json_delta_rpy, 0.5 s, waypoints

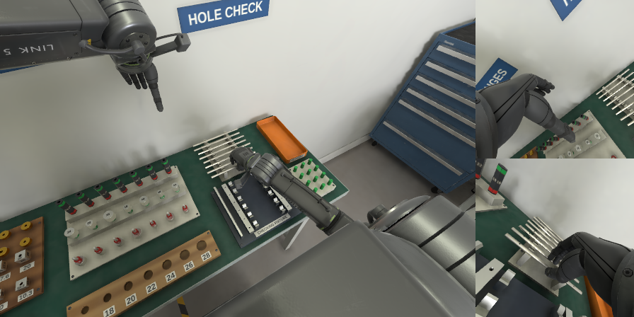R 511 -245 878, 30 1 -95, 95 2 30, 13, tips 12 27 104, 19 52 106, 5 52 105, -8 34 56, -18 33 50. L 562 -65 1198, 0 0 -100, -100 0 0, 81, tips 13 10 103, 18 -89 104, 3 -90 105, -11 -90 102, -24 -88 86. Base. Head -29 52. Camera 120 -38 1477, 54 -30 -79, -48 -88 0

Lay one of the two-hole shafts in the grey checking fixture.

{"right": {"position": {"x": 4.1, "y": -3.9, "z": -14.7}, "rotation": {"roll": 0.0, "pitch": 0.0, "yaw": -0.1}, "thumb": {"thumb_x": -0.4, "thumb_y": 0.4, "thumb_z": 0.2}, "index": {"index_x": 0.0, "index_y": 0.2, "index_z": 0.0}, "middle": {"middle_x": 0.0, "middle_y": 0.4, "middle_z": 0.1}, "ring": {"ring_x": 0.0, "ring_y": -0.1, "ring_z": 0.2}, "little": {"little_x": 0.3, "little_y": 0.0, "little_z": 0.3}}, "left": {"position": {"x": 0.0, "y": 0.1, "z": 0.0}}, "base": {"forward": -0.1, "left": -0.1, "turn_left": 0.0}}
